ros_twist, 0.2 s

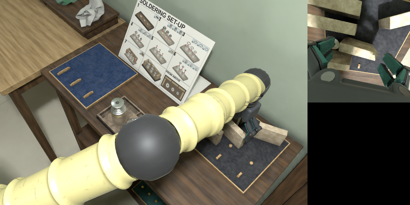R 833 -590 102, 0 0 -100, -29 -96 0, 112. Camera 199 -687 977, 49 36 -79, 60 -80 0

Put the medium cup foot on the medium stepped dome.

twist: {linear: {x: 0.001, y: 0.001, z: -0.017}, angular: {x: 0.00, y: 0.00, z: 0.00}}
gripper: {position: 0.112}
